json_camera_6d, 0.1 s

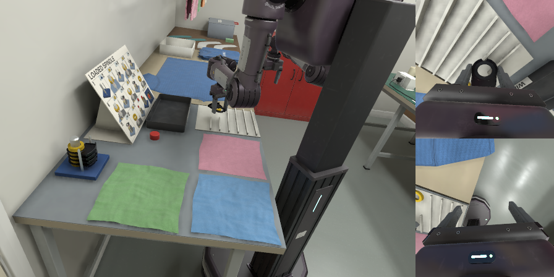R 318 -303 1371, -12 83 54, 90 -14 41, 110. L 56 -138 1208, -12 83 55, -81 24 -53, 57. Base. Camera 606, 12 -83 -55
{"right": {"position": [0.318, -0.303, 1.371], "rotation": [-0.416, -0.541, 0.731, 0.901, -0.137, 0.412], "gripper": 0.110}, "left": {"position": [0.056, -0.138, 1.208], "rotation": [0.573, 0.511, -0.641, -0.811, 0.238, -0.534], "gripper": 0.057}, "base": [0.000, 0.000, 0.000]}

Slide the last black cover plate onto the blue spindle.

{"right": {"position": [0.318, -0.303, 1.371], "rotation": [-0.416, -0.542, 0.730, 0.901, -0.137, 0.411], "gripper": 0.110}, "left": {"position": [0.018, -0.134, 1.191], "rotation": [0.692, 0.467, -0.550, -0.711, 0.315, -0.628], "gripper": 0.047}, "base": [0.000, 0.000, 0.000]}
